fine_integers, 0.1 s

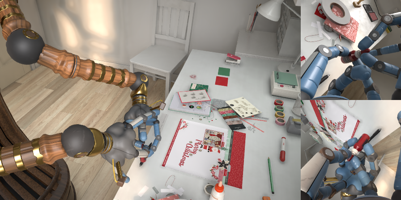R 797 -16 158, 32 70 -64, -92 38 -5, 3, tips 0 -12 178, 126 0 172, 0 10 178, -126 0 172. L 796 -5 115, 36 -79 -50, 21 -45 86, 97, tips 0 142 158, 19 0 178, 0 26 113, -19 0 178. Camera 1026 -573 794, -27 76 -59, 94 34 0
79692,-1640,15803,-13161,19236,5544,253,0,-1177,17797,12565,2,17185,-2,1036,17813,-12565,2,17185,79600,-524,11455,20577,4540,2595,9660,0,14177,15821,1916,12,17844,0,2557,11314,-1874,7,17846

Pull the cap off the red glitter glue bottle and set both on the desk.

79692,-1660,15907,-13160,19235,5537,0,0,121,17022,11668,2,17632,0,-907,16539,-11668,2,17632,79587,-516,11459,20575,4543,2597,9643,0,14173,15770,614,-3,17128,0,2545,11317,-630,-1,17135
